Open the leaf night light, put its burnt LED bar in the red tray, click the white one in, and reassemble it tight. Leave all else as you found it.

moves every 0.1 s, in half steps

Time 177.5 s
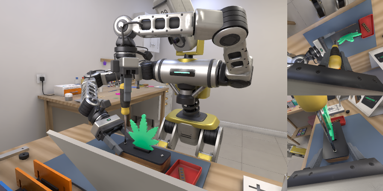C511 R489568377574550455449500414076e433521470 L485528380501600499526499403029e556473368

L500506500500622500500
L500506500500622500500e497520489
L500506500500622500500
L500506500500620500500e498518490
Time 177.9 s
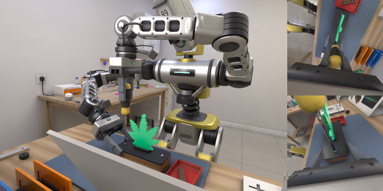C511 R489568377574550455449500414076e433521470 L485528380500600499442499418029e556477366

L500506500500620500500
L500506500500622500500e498518490
L500506500500622500500
L500506500500622500500
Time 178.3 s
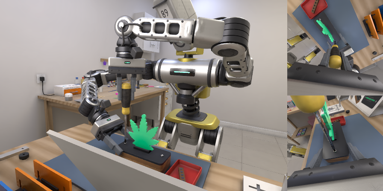C511 R489568377574550455449500414076e433521470 L485528380500600499400499491029e555480364

L501506499500622500500e503518491
L501506499501620499500
L500506497501620499500
L500506500500622500500e497518494
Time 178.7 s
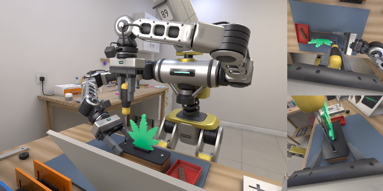C511 R489568377574550455449500414076e433521470 L486528380499600500437500578029e555485363

L501506499500614500500
L501506499500572500500
L499506499500528500500
hold
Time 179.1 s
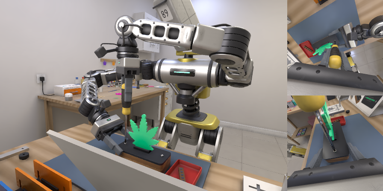C511 R489568377574550455449500414076e433521470 L486528380500600500465500594029e555486362

L500506500500502500500
hold
hold
hold
L499498499
